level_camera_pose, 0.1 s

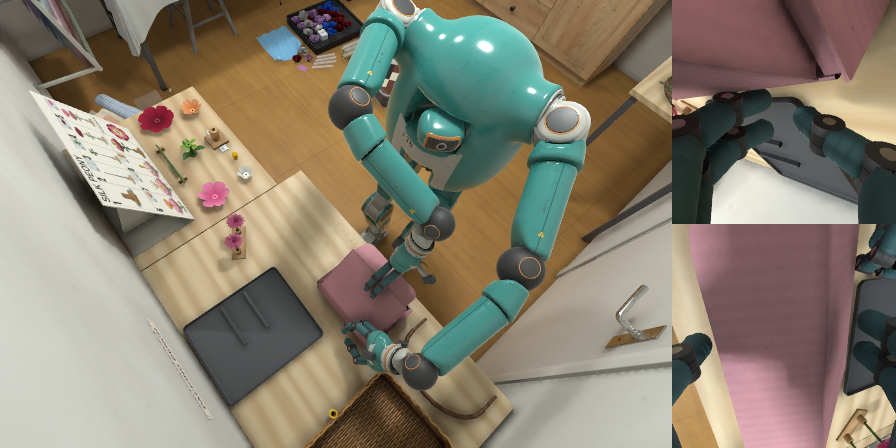R 185 911 281, -30 92 -24, -72 -39 -57, 96, tips 0 -58 145, 12 55 147, -12 55 147. L 100 985 155, -53 75 40, -1 47 -88, 13, tips 0 15 146, 12 -16 147, -12 -14 146. Base. Camera 1050, 6 90 43, 100 -7 0
R546728320470592476428461443096t500500500i500500500m500500500 L525746289447575540499547412013t500500500i500500500m500500500 B500500500

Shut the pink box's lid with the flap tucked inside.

R549725322467591474429458444096t500501500m500501500 L525746289447575540499546411012i500501500
